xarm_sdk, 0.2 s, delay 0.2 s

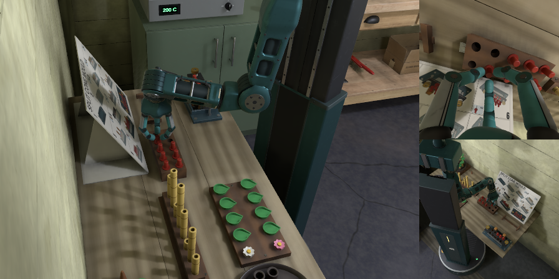R 255 -265 891, -1 0 -100, 64 77 0, 20, tips 0 -18 153, 16 9 152, -15 9 152. Base. Camera 910 544 1741, -57 -51 -64, -70 71 6
arm.set_servo_cartesian([255.5, -265.0, 890.5, -179.9, -0.4, 140.4])
arm.set_gripper_position(114)
arm.move_thumb(0.0, -18.5, 152.7)
arm.move_index(15.8, 9.1, 152.1)
arm.move_middle(-15.4, 8.9, 152.0)
base.move(0.0, 0.0, 0.0)

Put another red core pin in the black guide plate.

arm.set_servo_cartesian([255.8, -265.2, 884.1, -179.9, -0.3, 140.4])
arm.set_gripper_position(113)
arm.move_index(15.7, 9.5, 152.0)
arm.move_middle(-15.6, 8.8, 152.0)
base.move(0.2, 0.0, 0.0)
